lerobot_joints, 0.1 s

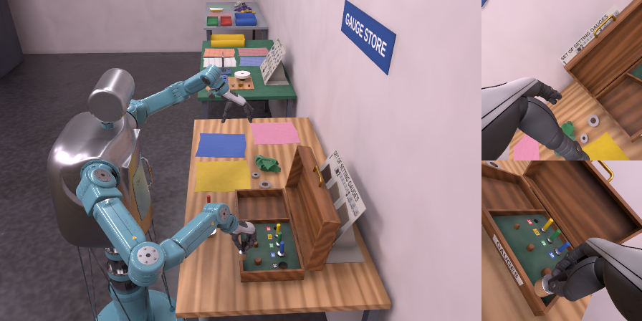R joints 62 55 -68 111 49 -61 39, 500 -220 132, -1 0 -100, 95 32 -1, 6, tips 16 35 125, 24 57 126, 7 55 126. L joints 90 54 -55 108 68 -97 45, 507 276 383, 0 0 -100, -100 0 0, 96, tips 15 12 123, 21 -106 124, 4 -106 125. Torso joints 378. Base. Camera 416 -1245 1143, 6 84 -53, 100 -7 0
{"right_j1.pos": 61.7, "right_j2.pos": 55.1, "right_j3.pos": -68.3, "right_j4.pos": 111.3, "right_j5.pos": 49.2, "right_j6.pos": -61.3, "right_j7.pos": 39.4, "right_grip.pos": 6, "right_thumb_x.pos": 16.3, "right_thumb_y.pos": 34.7, "right_thumb_z.pos": 124.5, "right_index_x.pos": 23.7, "right_index_y.pos": 56.8, "right_index_z.pos": 125.6, "right_middle_x.pos": 6.8, "right_middle_y.pos": 55.1, "right_middle_z.pos": 126.0, "left_j1.pos": 90.1, "left_j2.pos": 53.7, "left_j3.pos": -54.6, "left_j4.pos": 107.7, "left_j5.pos": 68.0, "left_j6.pos": -97.1, "left_j7.pos": 45.3, "left_grip.pos": 100, "left_thumb_x.pos": 15.2, "left_thumb_y.pos": 12.0, "left_thumb_z.pos": 123.1, "left_index_x.pos": 21.2, "left_index_y.pos": -105.6, "left_index_z.pos": 124.2, "left_middle_x.pos": 4.1, "left_middle_y.pos": -106.2, "left_middle_z.pos": 125.3, "t1.pos": 378.5, "forward.pos": 0.0, "left.pos": 0.0, "turn_left.pos": 0.0}

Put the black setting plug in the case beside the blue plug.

{"right_j1.pos": 63.4, "right_j2.pos": 49.1, "right_j3.pos": -67.4, "right_j4.pos": 102.6, "right_j5.pos": 46.7, "right_j6.pos": -63.5, "right_j7.pos": 42.0, "right_grip.pos": 0, "right_thumb_x.pos": 17.0, "right_thumb_y.pos": 49.5, "right_thumb_z.pos": 119.6, "right_index_x.pos": 22.1, "right_index_y.pos": 49.7, "right_index_z.pos": 123.2, "right_middle_x.pos": 6.1, "right_middle_y.pos": 47.2, "right_middle_z.pos": 122.1, "left_j1.pos": 90.1, "left_j2.pos": 53.7, "left_j3.pos": -54.5, "left_j4.pos": 107.8, "left_j5.pos": 68.1, "left_j6.pos": -97.0, "left_j7.pos": 45.3, "left_grip.pos": 100, "left_thumb_x.pos": 15.2, "left_thumb_y.pos": 12.0, "left_thumb_z.pos": 123.1, "left_index_x.pos": 21.2, "left_index_y.pos": -105.6, "left_index_z.pos": 124.2, "left_middle_x.pos": 4.1, "left_middle_y.pos": -106.2, "left_middle_z.pos": 125.3, "t1.pos": 378.5, "forward.pos": 0.1, "left.pos": 0.0, "turn_left.pos": 0.0}
